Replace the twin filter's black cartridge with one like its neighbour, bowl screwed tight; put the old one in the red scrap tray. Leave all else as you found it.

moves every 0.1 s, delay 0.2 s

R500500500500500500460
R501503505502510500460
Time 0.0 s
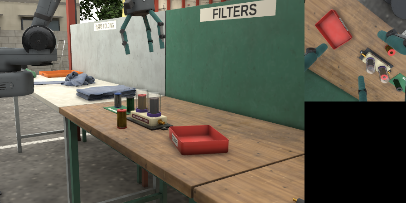C510 R497505540515598491406512469128e429427535

R502508512504525499460
R503512519506538499460
R503514524507546499500
R503515525507550498500
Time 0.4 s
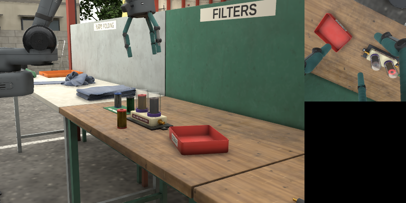C510 R498507544514599492401514494110e430427536

R503515525507551498500
R503515525507551499500
R504515525507551499500
R504515525506552499500
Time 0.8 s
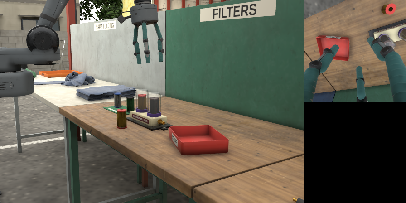C510 R499514555511599493425512565082e435429544

R503515525506552499500
R503515525505551499500
R503515525505551500500
R504516524505552500500
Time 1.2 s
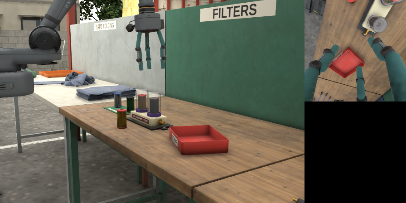C510 R501521566507600495494505600082e440433553

R504516523504552500500
R503517523503552500500
R503517522503552500500
R503517521503551501500
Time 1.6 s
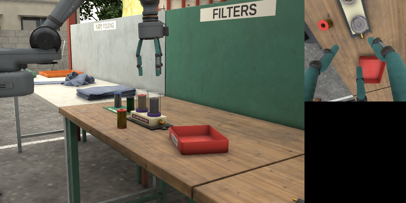C510 R502528576504600497567499574082e445437561

R503517520502551501500
R503516518501547501500
R502513515501539501500
R501508509501526500500
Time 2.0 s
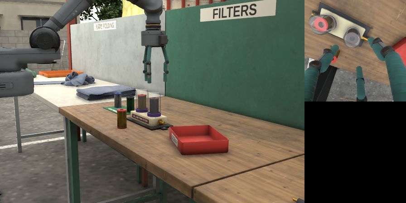C510 R504536585501600499600499506082e449443569

R500503503
R500500500
R500500500500500500500
hold
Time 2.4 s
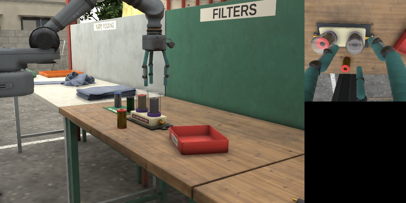C510 R504539589500600500597500474082e451446572

hold
R500506500500507500500
R500515501500520500500
R499525501500531500500
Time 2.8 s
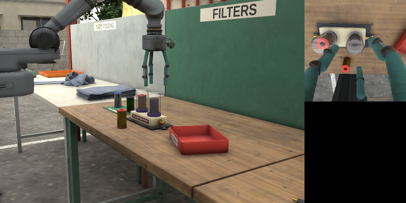C510 R504539589500600500596500473082e451446572

R500532501500537500500
R500535500500537500500
R500536500500535500500
R500531500500530500500
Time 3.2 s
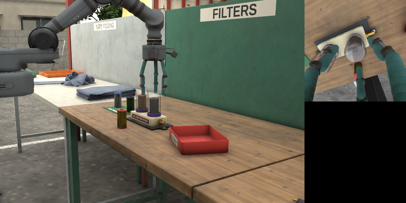C510 R504551589500600500573500432082e453450575

R500524500500524499500
R500515500500515499500
R500506500
hold
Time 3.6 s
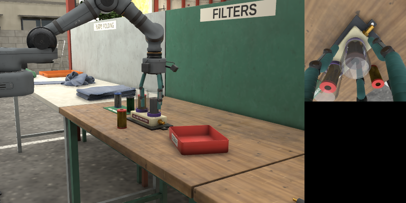C510 R504563589500600500539500408082e456457577

hold
R500500500499500500464
hold
R500500500500500500500
hold
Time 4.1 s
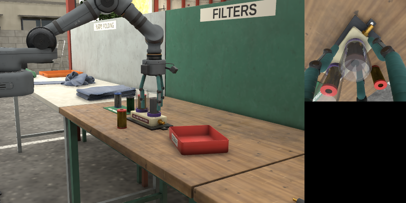C510 R504564589500600500537500407082e456458577

hold
hold
hold
hold
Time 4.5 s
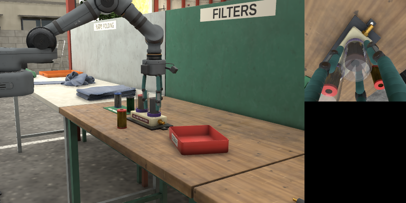C510 R504564589500600500537500407058e456458577

hold
hold
R500499500500492500500
R500497500500482500500
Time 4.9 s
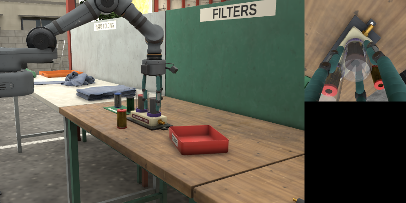C510 R504564589500600500537500407058e456458577

R500497500500467500500
R500497500500454500500
R500497500500449500500
R500497500500449500500
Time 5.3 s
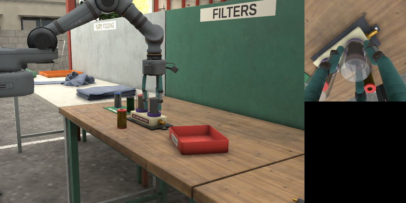C510 R504564589500600500567500426057e457457577

R500498500501449500500
R500498500501449500500
R500498500501449500500
R500498500501449500500
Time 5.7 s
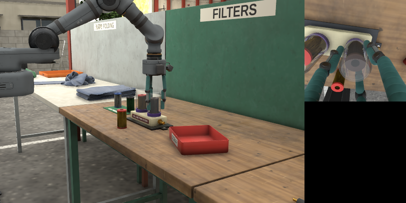C510 R504564589500600500600500495057e458456576

R500498500501449500500
R500498500501449500500
R500498500501449500500
R500498500501449500500
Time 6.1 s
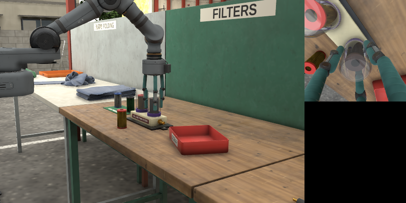C510 R504564589500600499575500566057e459455574

R500498500501449500500
R500498500501449500500
R500498500501449501500
R500499500501449501500
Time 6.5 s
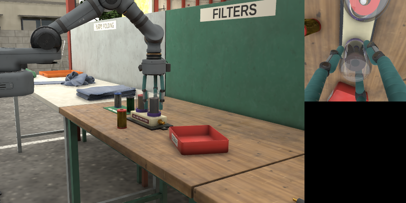C510 R504564589500600499507501600057e459455573

R500499500501449501500
R500499500500449500500
R500499500500449500500
R500499500500449500500
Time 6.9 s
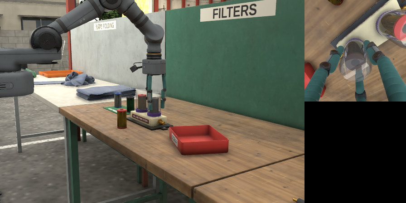C510 R504564589500600500435500576057e460455571

R500499500500449500500
R500499500500450500500
R500499500500449500500
R500499500500449500500
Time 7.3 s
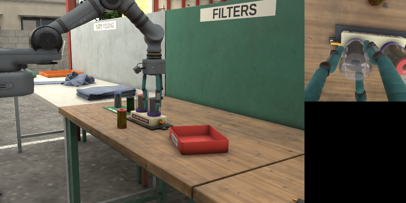C510 R504563589500600500400500509057e460456570

R500499500500449500500
R500500500500449500500
R500500500501449500500
R500500500501453500500
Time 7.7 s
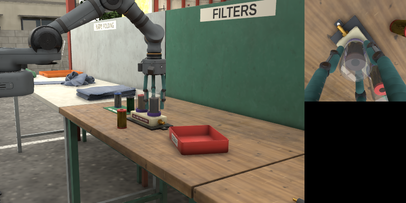C510 R504563589500600500423500436057e460456569

R500500500500471500500
R500500500500490500500
hold
hold
